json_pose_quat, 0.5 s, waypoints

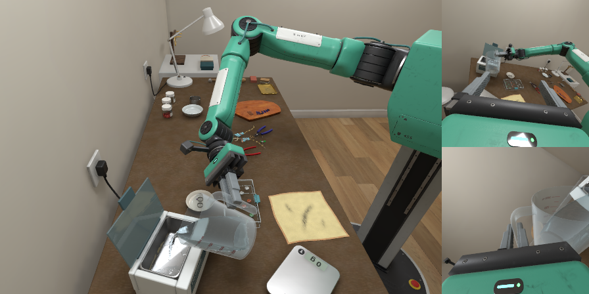R 682 -291 1070, 58 79 -18, 32 -42 -85, 10. L 457 22 1205, 31 -93 -19, -91 -35 22, 110. Camera 997 -51 1498, -61 -54 -59, -67 74 2
{"right": {"position": [0.682, -0.291, 1.070], "rotation": [0.537, -0.766, 0.039, -0.352], "gripper": 0.010}, "left": {"position": [0.457, 0.022, 1.205], "rotation": [0.429, 0.673, -0.377, 0.470], "gripper": 0.110}}

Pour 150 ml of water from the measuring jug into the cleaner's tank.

{"right": {"position": [0.684, -0.294, 1.072], "rotation": [0.543, -0.763, 0.045, -0.348], "gripper": 0.000}, "left": {"position": [0.456, 0.022, 1.205]}}
